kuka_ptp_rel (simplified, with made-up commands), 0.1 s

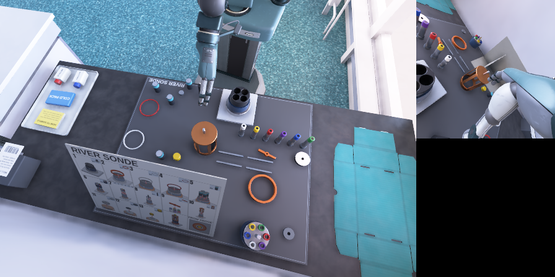R joints -8 7 115 19 -17, 574 77 191, 9 -17 -98, 93 37 2, 96, tips 15 -21 118, 21 115 119, 4 116 120. Torso joints 484. Base. Camera 926 262 732, -32 -17 -93, -41 91 -2

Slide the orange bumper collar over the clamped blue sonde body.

PTP_REL {A1 -0.04, A2 -0.19, A3 0.15, A4 -0.02, A5 0.02}
SET_base({forward 10.4, left 0.1, turn_left 1.02})
